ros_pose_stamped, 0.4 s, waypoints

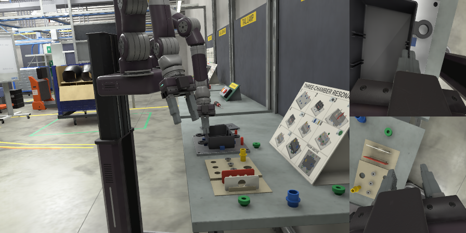R 293 -453 230, 27 -31 -91, -74 -67 0, 50. L 298 -10 64, 10 -41 -91, -98 -22 -1, 2. Base. Camera 443 -1249 410, -22 95 -21, 98 21 -7
right_pose: {position: {x: 0.2926, y: -0.4532, z: 0.2302}, orientation: {x: 0.893, y: -0.398, z: 0.192, w: 0.088}}
right_gripper: {position: 0.0501}
left_pose: {position: {x: 0.2976, y: -0.0103, z: 0.0644}, orientation: {x: 0.761, y: -0.612, z: 0.169, w: 0.132}}
left_gripper: {position: 0.0024}
base: {forward: 0.0000, left: 0.0000, turn_left: 0.000}

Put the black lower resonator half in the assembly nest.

right_pose: {position: {x: 0.2934, y: -0.4531, z: 0.2301}, orientation: {x: 0.893, y: -0.398, z: 0.192, w: 0.088}}
left_pose: {position: {x: 0.2983, y: -0.0104, z: 0.0618}, orientation: {x: 0.762, y: -0.612, z: 0.168, w: 0.132}}
left_gripper: {position: 0.0309}
base: {forward: -0.0001, left: 0.0000, turn_left: 0.000}
